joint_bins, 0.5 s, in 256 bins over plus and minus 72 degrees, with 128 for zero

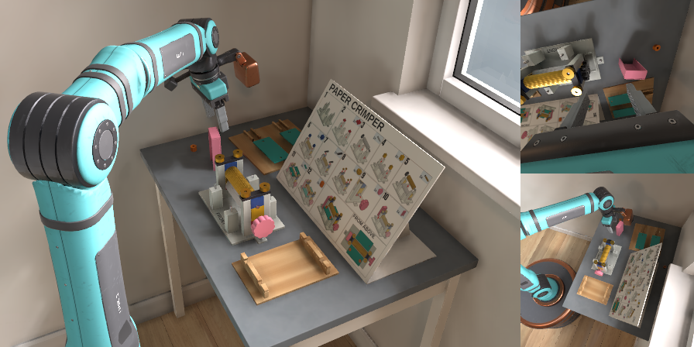R joints -34 0 103 -7 70 49, 585 322 194, 16 -3 -99, 23 97 1, 67. Camera -136 -617 903, 54 59 -60, 73 -68 0

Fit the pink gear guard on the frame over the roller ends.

128 140 121 138 130 146 156
